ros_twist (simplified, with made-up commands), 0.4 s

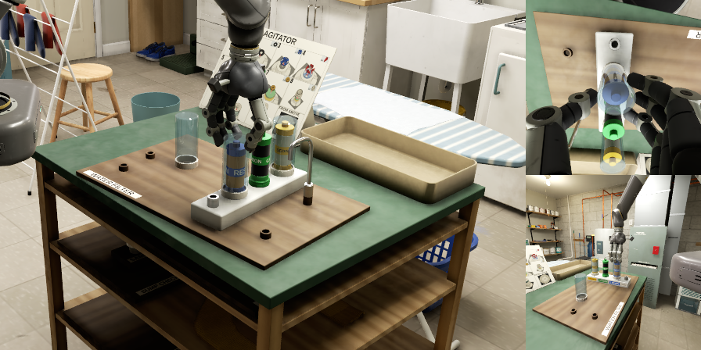R 571 72 193, -3 2 -100, -61 79 3, 52, tips 0 -34 175, 30 28 176, 0 41 178, -30 28 176. Base. Camera 280 -1326 754, 22 88 -41, 97 -22 5

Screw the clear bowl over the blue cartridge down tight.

twist: {linear: {x: -0.008, y: -0.002, z: -0.001}, angular: {x: 0.01, y: 0.01, z: -2.04}}
gripper: {position: 0.037}
thumb: {thumb_x: 0.000, thumb_y: 0.002, thumb_z: -0.001}
index: {index_x: 0.000, index_y: -0.003, index_z: -0.002}
middle: {middle_x: 0.000, middle_y: -0.002, middle_z: -0.001}
ring: {ring_x: 0.000, ring_y: 0.000, ring_z: 0.000}
cmd_vel: {linear: {x: 0.000, y: 0.000}, angular: {z: 0.000}}
